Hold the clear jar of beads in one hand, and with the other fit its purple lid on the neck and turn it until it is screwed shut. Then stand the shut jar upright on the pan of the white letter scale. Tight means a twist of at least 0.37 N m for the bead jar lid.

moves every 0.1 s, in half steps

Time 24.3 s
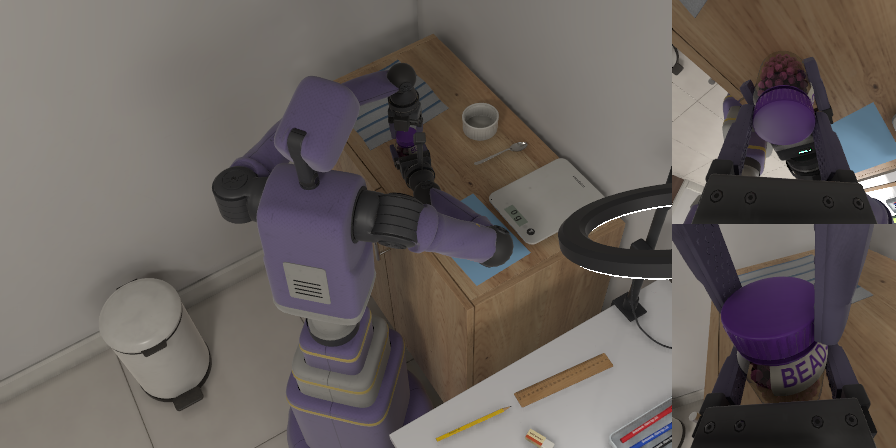C553 R496847565479514597598501521058e535829473 L498837560501600500595499469050e444793540

L494500497501530502500
L494502497501520502500
hold
hold
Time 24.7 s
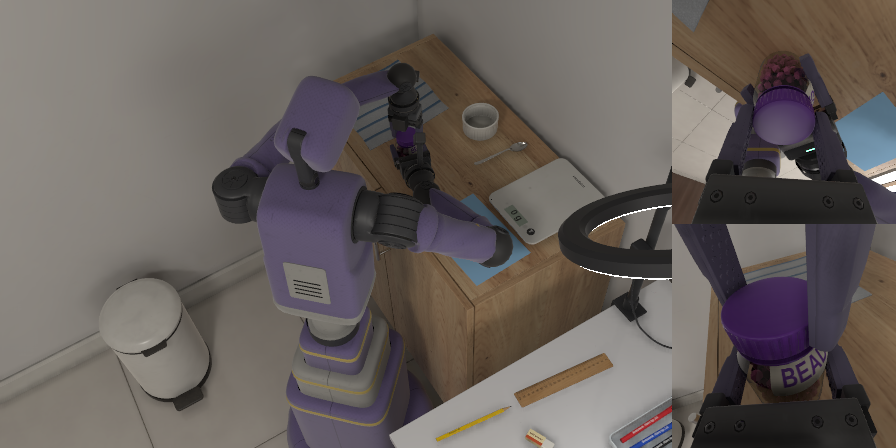C553 R496848565480514597598501521058e535830473 L498837560501600500591499459050e444793540

L494500497501504502518
hold
hold
L494500497
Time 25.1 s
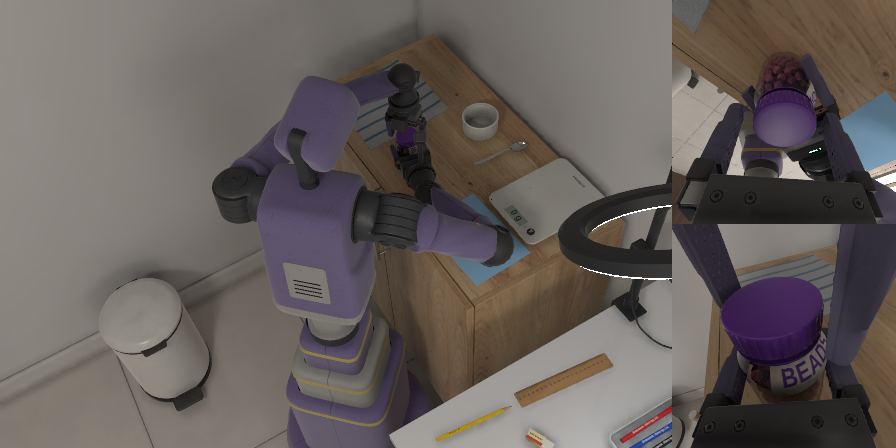C553 R496847565478514596597500523058e536829473 L498837560500600500591500458068e445793540

L494498497
L494484497
L494464497
R508498493500502500500 L485444502
